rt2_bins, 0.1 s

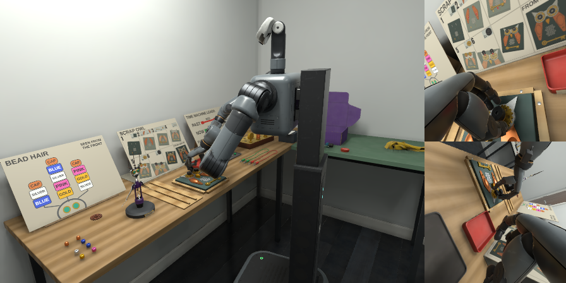R 520 -204 918, 44 1 -90, -8 100 -3, 29, tips 17 15 108, 27 77 109, 6 44 74, -13 40 67. L 453 71 856, 1 -1 -100, -92 -39 0, 32, tips 17 -23 123, 26 -71 125, 6 -71 125, -13 -40 66. Base. Camera -272 1169 1378, 47 -84 -28, -88 -48 -4

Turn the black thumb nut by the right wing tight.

0 128 128 128 128 128 128 179 128 128 128 128 128 128 128 128 128 128 128 128 128 128 128 128 128 152 224 128 126 128 128 130 128 128 128 128 128 128 128 128 128 128
